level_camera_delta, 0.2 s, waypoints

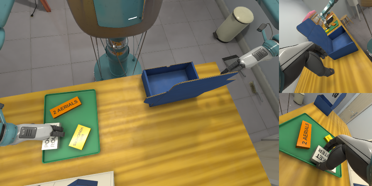R -272 604 30, 2 100 0, 100 -2 -1, 51, tips 14 9 124, 21 74 125, 4 76 125. L 445 486 277, -14 99 -10, 82 17 54, 52, tips 15 -13 124, 21 -80 125, 4 -80 126. Base. Camera 1449, 12 94 32, 99 -12 0

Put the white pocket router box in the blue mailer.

R500495500500500499485t501517499i499492499m500495499 L500500500500500500499t500500500i500500500m500500500 B500500500
